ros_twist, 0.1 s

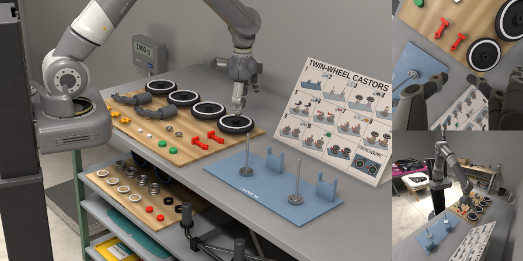R 614 90 152, 1 3 -100, 57 82 3, 42, tips 0 -34 176, 30 121 160, 0 31 178, -30 121 160. Base. Camera -78 -1482 907, 29 85 -44, 95 -32 0

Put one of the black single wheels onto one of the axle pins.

twist: {linear: {x: 0.058, y: 0.217, z: -0.082}, angular: {x: -0.02, y: 0.04, z: -0.16}}
gripper: {position: 0.042}
thumb: {thumb_x: 0.000, thumb_y: 0.000, thumb_z: 0.000}
index: {index_x: 0.000, index_y: 0.000, index_z: 0.000}
middle: {middle_x: 0.000, middle_y: 0.000, middle_z: 0.000}
ring: {ring_x: 0.000, ring_y: 0.000, ring_z: 0.000}
cmd_vel: {linear: {x: 0.000, y: 0.000}, angular: {z: 0.00}}
